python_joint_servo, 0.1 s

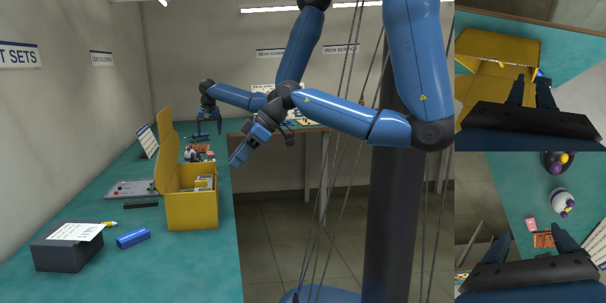R joints 32 14 93 -16 -94 50, 456 -526 145, 3 -34 -94, 100 8 0, 83. L joints -36 -22 131 -21 -74 31, 391 79 190, 64 -5 -76, 8 100 0, 26. Torso joints 777. Base. Camera 454 879 449, -5 -96 -28, -100 7 -6
right.servo_j([0.562, 0.243, 1.620, -0.280, -1.642, 0.878])
right.gripper.move(0.083)
left.servo_j([-0.636, -0.389, 2.294, -0.359, -1.299, 0.544])
left.gripper.move(0.026)
torso.move(0.777)
base.move(0.000, 0.000, 0.000)

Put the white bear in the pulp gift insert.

right.servo_j([0.563, 0.241, 1.625, -0.279, -1.643, 0.878])
left.servo_j([-0.637, -0.392, 2.296, -0.360, -1.299, 0.546])
base.move(0.034, 0.013, -0.012)
